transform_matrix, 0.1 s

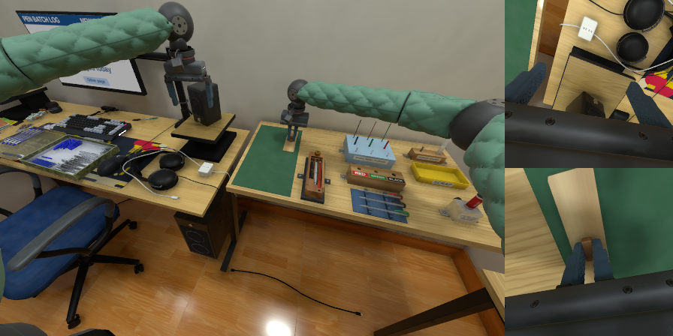R 902 -70 18, 0 0 -100, 16 99 0, 12. L 733 286 235, 0 0 -100, 0 100 0, 110. Camera 147 13 498, 74 9 -67, 13 -99 0
right matrix: -0.987 0.159 0.000 0.902 0.159 0.987 0.003 -0.070 0.000 0.003 -1.000 0.018; gripper: 0.012
left matrix: -1.000 -0.001 -0.002 0.733 -0.001 1.000 0.000 0.286 0.002 0.000 -1.000 0.235; gripper: 0.110

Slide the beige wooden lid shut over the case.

right matrix: -0.987 0.159 0.001 0.901 0.159 0.987 0.003 -0.070 0.000 0.003 -1.000 0.025; gripper: 0.009
left matrix: -1.000 -0.001 -0.001 0.733 -0.001 1.000 0.001 0.286 0.001 0.001 -1.000 0.236
